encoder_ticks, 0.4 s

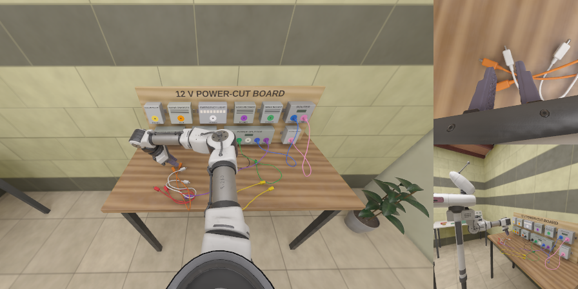R joints 5 94 -101 84 76 -102 139, 759 250 878, 24 -43 -87, -87 -49 0, 27. Torso joints 640. Base. Camera 255 5 1441, 76 4 -65, 6 -100 0
2101,3115,896,3007,2909,891,3632,27,640,0,0,2048

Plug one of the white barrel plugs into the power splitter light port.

2131,3102,878,3037,2874,924,3608,20,640,0,0,2048
